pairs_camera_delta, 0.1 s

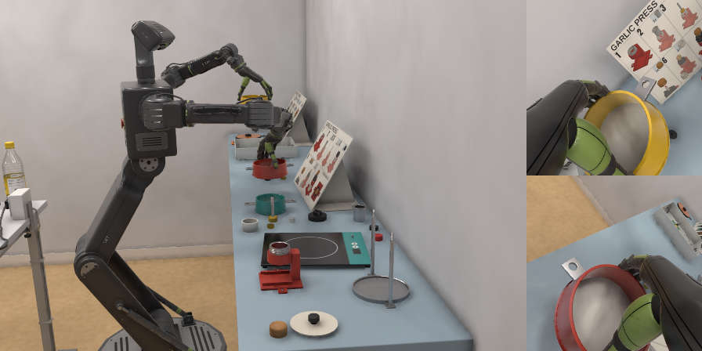R 18 -46 2228, 4 96 26, -43 -22 88, 96, tips 15 -24 117, 22 116 119, 4 117 120, -12 114 117, -28 106 101. L -38 -328 2416, 3 96 27, -100 0 9, 96, tips 16 17 121, 21 -112 121, 4 -113 122, -12 -109 120, -28 -105 101. Base. Camera 664, -3 -97 -26

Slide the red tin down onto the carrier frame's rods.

R: position x=+33 y=-40 z=-9 rotation rx=+0.5 ry=+13.8 rz=+3.5 thumb thumb_x=-4 thumb_y=+31 thumb_z=+7 index index_x=-2 index_y=-23 index_z=+7 middle middle_x=+1 middle_y=-16 middle_z=+4 ring ring_x=+1 ring_y=-7 ring_z=+2 little little_x=+0 little_y=+0 little_z=+0 | L: position x=+0 y=+0 z=+0 thumb thumb_x=-4 thumb_y=-25 thumb_z=+4 index index_x=-2 index_y=+25 index_z=+6 middle middle_x=+1 middle_y=+12 middle_z=+2 ring ring_x=+2 ring_y=+7 ring_z=+2 little little_x=+0 little_y=-1 little_z=+0
